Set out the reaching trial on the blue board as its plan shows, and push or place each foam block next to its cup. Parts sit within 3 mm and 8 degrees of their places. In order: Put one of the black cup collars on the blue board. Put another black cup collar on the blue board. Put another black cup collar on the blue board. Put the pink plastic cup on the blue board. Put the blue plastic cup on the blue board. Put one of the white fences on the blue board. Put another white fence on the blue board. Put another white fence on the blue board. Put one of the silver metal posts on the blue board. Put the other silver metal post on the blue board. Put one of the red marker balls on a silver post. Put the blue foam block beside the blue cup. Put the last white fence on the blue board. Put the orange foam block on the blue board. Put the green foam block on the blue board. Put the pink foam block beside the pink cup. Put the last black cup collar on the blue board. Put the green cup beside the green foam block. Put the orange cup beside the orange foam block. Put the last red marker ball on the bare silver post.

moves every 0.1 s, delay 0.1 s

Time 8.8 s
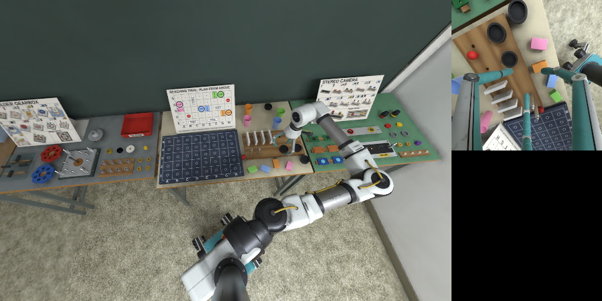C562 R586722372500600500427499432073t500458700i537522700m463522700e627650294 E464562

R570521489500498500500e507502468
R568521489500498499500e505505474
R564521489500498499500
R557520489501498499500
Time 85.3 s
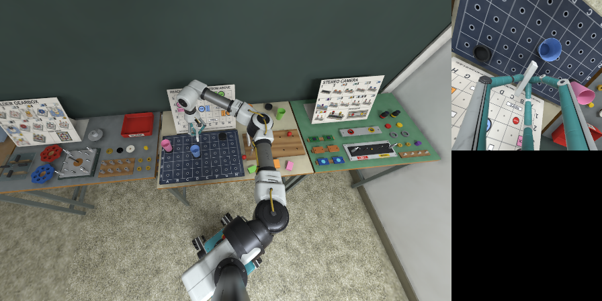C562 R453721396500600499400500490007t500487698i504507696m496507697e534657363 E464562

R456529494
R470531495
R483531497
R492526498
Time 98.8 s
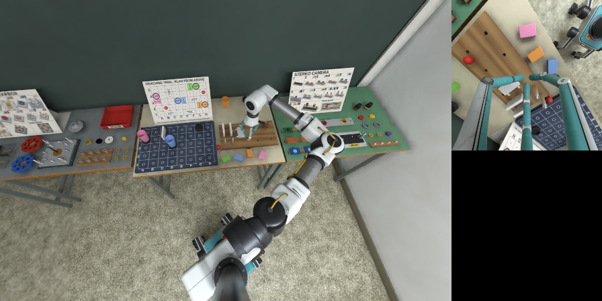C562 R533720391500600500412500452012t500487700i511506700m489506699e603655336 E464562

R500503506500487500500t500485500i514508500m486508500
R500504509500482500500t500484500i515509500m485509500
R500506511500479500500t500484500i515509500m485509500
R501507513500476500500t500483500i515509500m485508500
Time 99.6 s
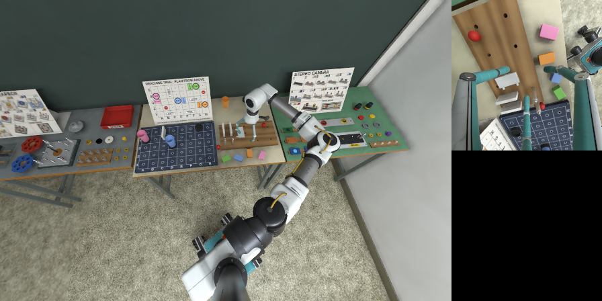C562 R534724398500600500437500422093t500447700i546526700m455526700e600657338 E464562

R500507515500474500500
R501507515500475500500
R501507514501475500500
R501507514501475500500
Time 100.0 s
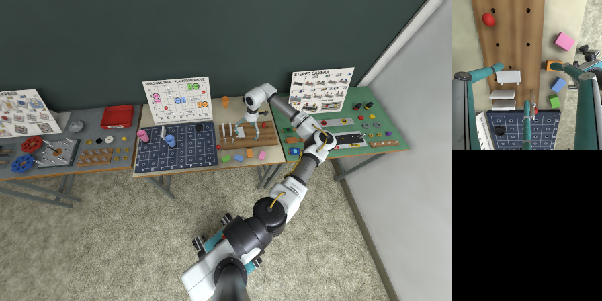C562 R534726403500600500462500408117t500435700i556533700m444533700e597658340 E464562

R501507514501474500500
R501507514500474500500
R501507514500474500500
R501507514501475500500
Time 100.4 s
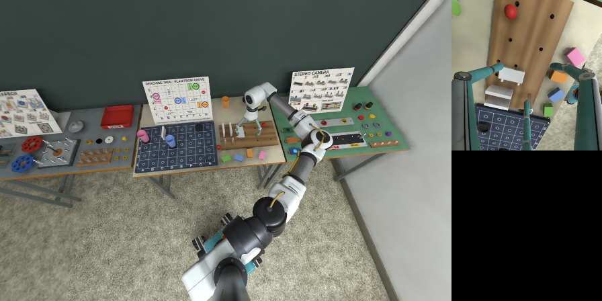C562 R535729408500600500490500401117t500435700i556533700m444533700e595659342 E464562

R501507514501475500500
R501508514501474500500
R501508514500474500500
R501509513500474500500
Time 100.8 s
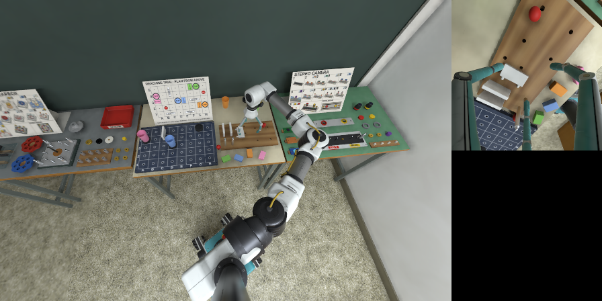C562 R535732413500600500518500402117t500435700i556533700m444533700e592660344 E464562

R501509512501475500500
R500510509501477500500
R500510507501479500500
R500510503500483500500
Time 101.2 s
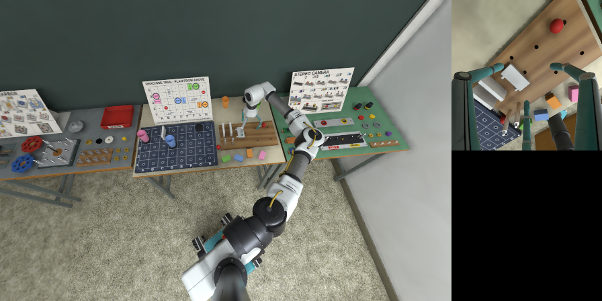C562 R535735417500600500545500411117t500435700i556533700m444533700e590662346 E464562

R500509501500486500500
R500509499e498500501
R500508499
R500505499
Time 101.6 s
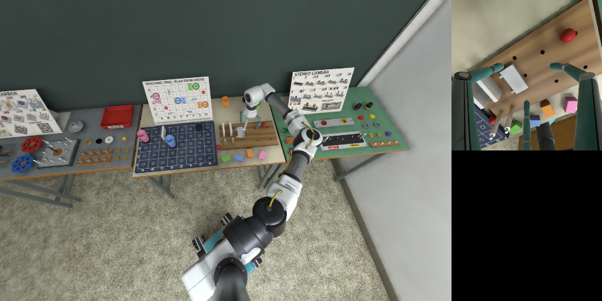C562 R536739419500600499559500420117t500435700i556533700m444533700e588663346 E464562

hold
hold
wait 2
R499502498
R499505498
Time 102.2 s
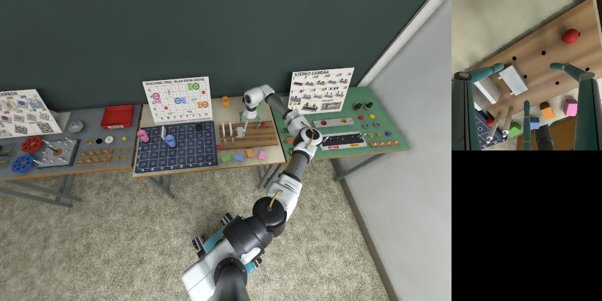C562 R536741419500600500560500420117t500435700i556533700m444533700e588663346 E464562

R500512498
R500516498
R500519498
R500518498
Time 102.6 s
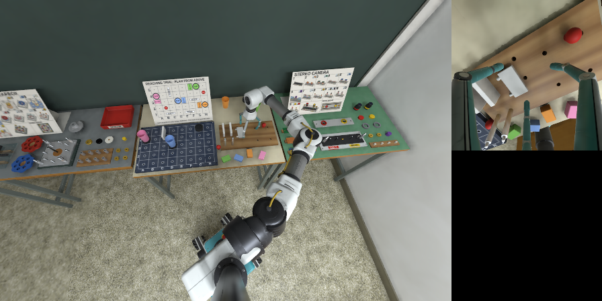C562 R536744419500600500560500420117t500435700i556533700m444533700e588664346 E464562

R500514498501501500500
R500509498
R500505498
hold
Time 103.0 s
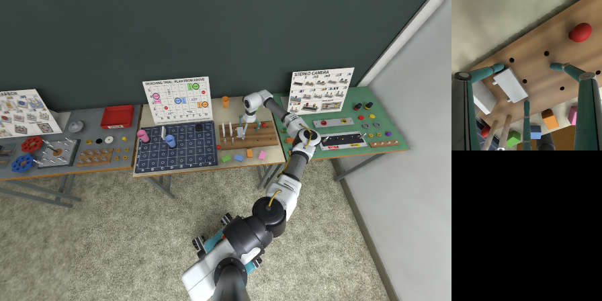C562 R536750418500600500560500420117t500435700i556533700m444533700e588665346 E464562

hold
hold
Rt500505500i496497500m505497500
Rt500510500i491495500m509494500
Rt500511500i490494500m510494500
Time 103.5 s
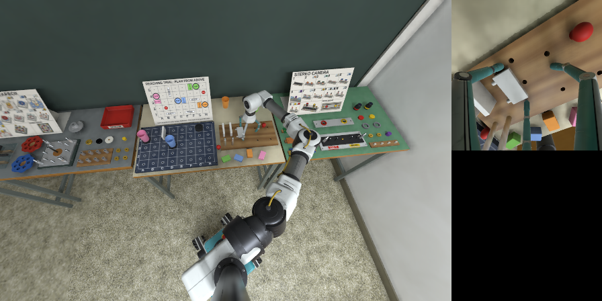C562 R536750419500600500560500420116t500436700i556533700m445532699e588665346 E464562

Rt500501500i497498500m503498500
Rt500502500i497498500m504498500
Rt500503499i497498500m505497500
R500497499i496498500
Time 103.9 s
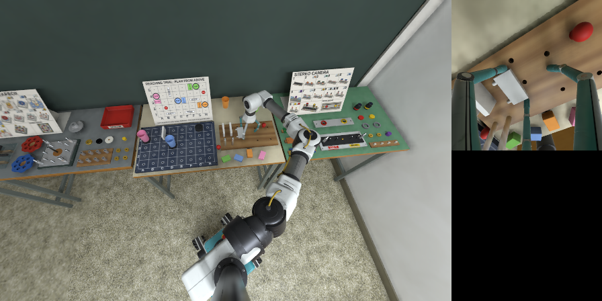C562 R536750419500600500560500420100t500443700i549528699m451528699e588665346 E464562

R500493499t500503500
R500488499
R499484498i499499500m503496500
R499482498
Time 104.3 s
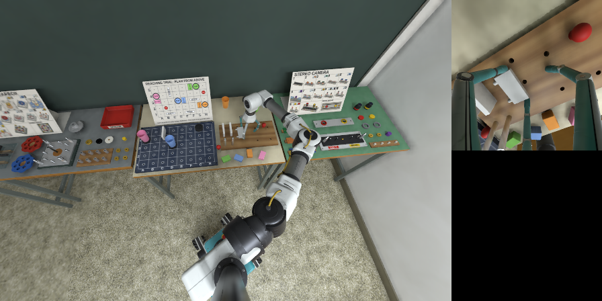C562 R536749419500600500560500420096t500445699i546527699m453528699e588665346 E464562

R499482498
R500482498
R500481498
R499481498
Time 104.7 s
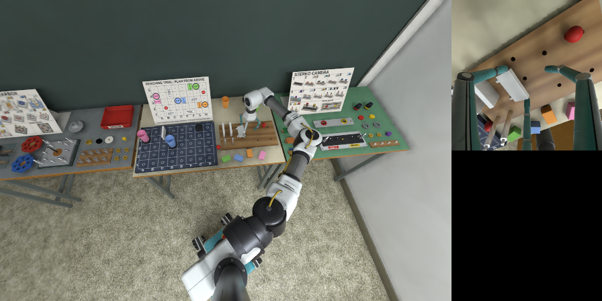C562 R536744419500600500560500420095t500445700i545526699m453528699e589664346 E464562

R499481499
R499482499
R500484499
R500488498
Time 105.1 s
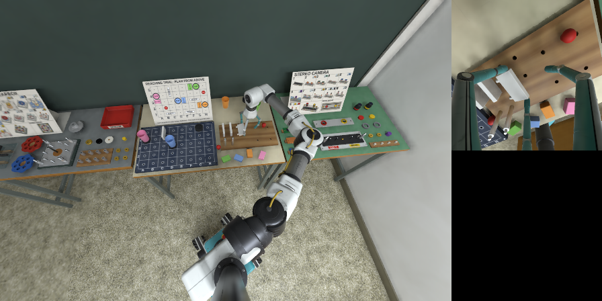C562 R536739419500600500560500420095t500445700i545526699m453528699e589662346 E464562

hold
hold
hold
Rt500505500i497499500m505494500
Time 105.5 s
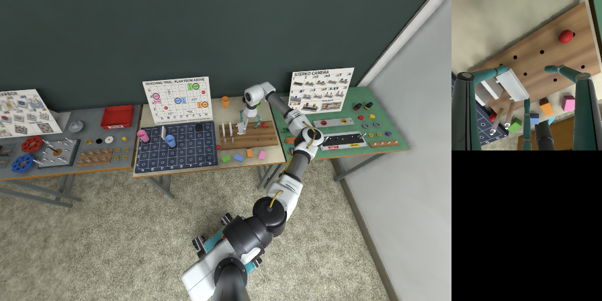C562 R536736419500600500560500420095t500445700i545526699m453528699e589662346 E464562

R500497499t500510499i491495499m511490499
R500494499t500515499i485491499m517486498
R499488498500499500500t500514499i489493499
R498480498502496500500t500508500i499499500m510487499
R495473497505493500500t500506500i507504501m505488500
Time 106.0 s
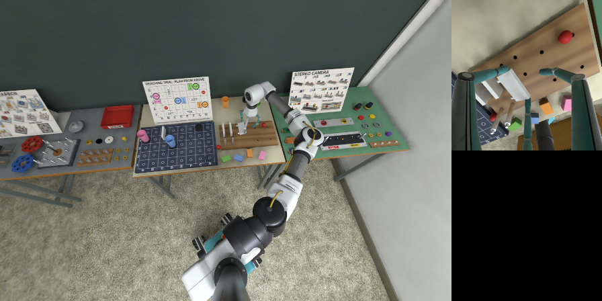C562 R536735419500600500560500420082t500447699i532518698m456530699e589661346 E464562

R488466498509489500500t500504500i509506501m502490500
R478463497512486500500t500503500i508505501m502493500
R465466497514484500500t500502500i506504500m502495500
R455473495514482499500t500502500i505503500m502496500
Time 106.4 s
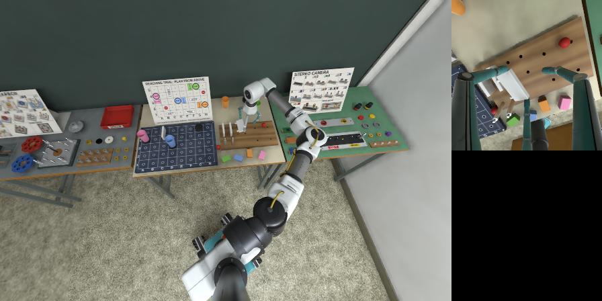C562 R533726419499600508567506426091t500446699i541524700m453528700e591659345 E464562

R449482493515482498500t500505500i499500500m506494500
R446489491515482498500t500509500i492495500m512491499
R446494489515482497500t500514499i486492499m518487498
R447497486515483497500m516486498
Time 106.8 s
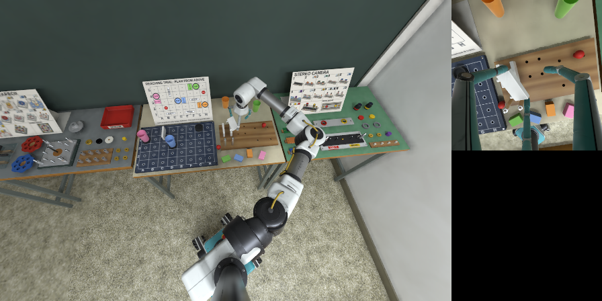C562 R518719419498597524581515443091t500446700i541524700m454528700e589659347 E464562

R447498484515483496500t500509500i499499500m508487499e483502510
R448499482515484495500t500506500i507504500m504488499e483502510
R449499480514484495500t500504500i510505501m502490500e481500511
R451500478514484494500t500503500i508505501m501493500e479503511
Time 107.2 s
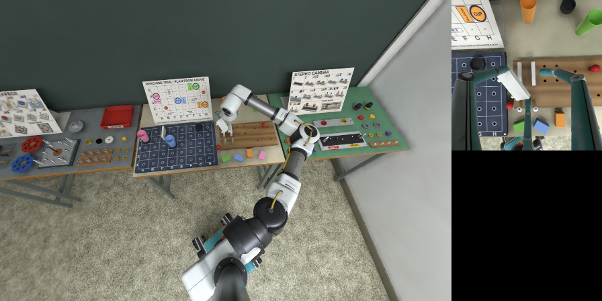C562 R501719416496592539591520462085t500446700i535520699m455529699e583659350 E464562

R452500477514485494500t500502500i506504500m502495500
R452500475515485493500t500502500i504503500m502496500
R454500473515486492500t500505500i498499500m508494500
R455500472514486492500t500510499i491495499m514490498
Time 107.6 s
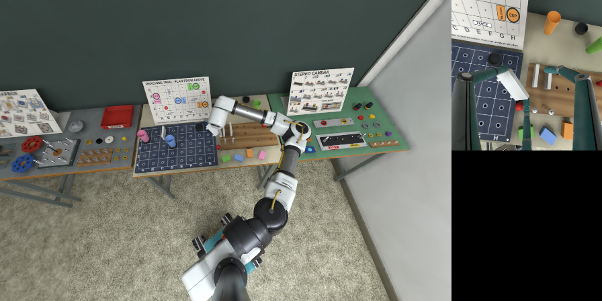C562 R485719410495585552597517481094t500445700i544526700m452528700e575660354 E464562

R456500471514487491500t500515499i486492498m519487498
R457500469514487491500t500513499i491495499m514487498
R459500468514487490500t500508500i501500500m507487499
R460500467514488490500t500505500i508504501m502488500e457504510
